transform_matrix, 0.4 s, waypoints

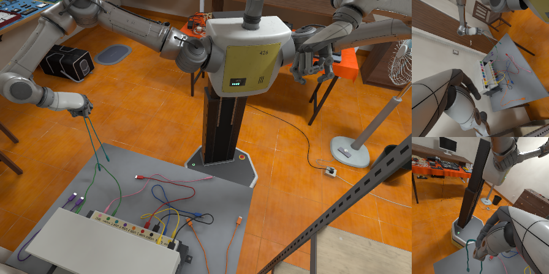R 180 -664 309, -25 -3 -97, -13 99 1, 0, tips 19 47 123, 20 58 125, 7 49 67, -11 47 60. L 443 32 566, 51 1 -86, 13 99 8, 16, tips 16 -28 122, 17 -73 124, 7 -47 80, -11 -43 71. Base. Camera 879 -369 923, -63 17 -76, 21 98 4
right matrix: -0.960 -0.132 -0.246 0.180 -0.129 0.991 -0.028 -0.664 0.248 0.005 -0.969 0.309; gripper: 0.000; thumb: 0.019 0.047 0.123; index: 0.020 0.058 0.125; middle: 0.007 0.049 0.067; ring: -0.011 0.047 0.060
left matrix: -0.853 0.130 0.506 0.443 0.155 0.988 0.007 0.032 -0.499 0.085 -0.862 0.566; gripper: 0.016; thumb: 0.016 -0.028 0.122; index: 0.017 -0.073 0.124; middle: 0.007 -0.047 0.080; ring: -0.011 -0.043 0.071
base: 0.000 0.000 0.000

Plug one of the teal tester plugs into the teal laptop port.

right matrix: -0.968 0.082 -0.237 0.181 0.079 0.997 0.023 -0.657 0.238 0.004 -0.971 0.310; thumb: 0.023 0.075 0.106; index: 0.026 0.032 0.106; middle: 0.007 0.049 0.068; ring: -0.011 0.046 0.060
left matrix: -0.853 0.130 0.506 0.443 0.155 0.988 0.007 0.032 -0.499 0.084 -0.862 0.566; thumb: 0.016 -0.027 0.122; middle: 0.007 -0.047 0.079
